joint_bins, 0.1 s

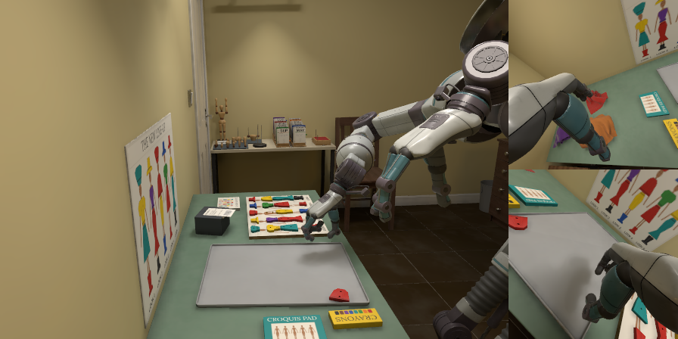R joints 78 65 -84 132 25 -59 64, 548 -176 51, 3 1 -100, 95 31 3, 32, tips 24 22 136, 24 94 138, 9 55 93. L joints 105 94 -59 141 71 -87 66, 498 416 403, 2 1 -100, -94 -35 -3, 119, tips 22 14 152, 30 -130 154, 6 -130 154. Torso joints 459. Base. Camera 783 1053 645, -1 -96 -26, -100 1 -2

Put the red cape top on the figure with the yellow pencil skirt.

128 113 128 128 125 106 141 68 128 128 128 128 128 128 128 128 128 128 128 128 128 128 128 128 255 128 128 128 128 128 128 128 128 128 128 128 128 128
